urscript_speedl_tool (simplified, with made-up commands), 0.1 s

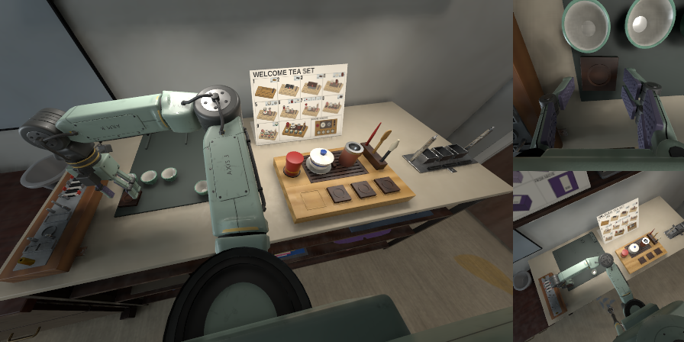R -437 471 305, 0 100 0, 99 0 12, 67. Base. Head -11 50. Camera 529, 0 77 64, 100 0 0

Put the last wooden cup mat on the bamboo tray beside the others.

speedl(in_tool([0.003, 0.006, 0.079, -0.01, -0.01, 0.09]), a=5)
rq_move(112)
set_base([0.000, 0.000, 0.00])
set_head([0.00, 0.00])
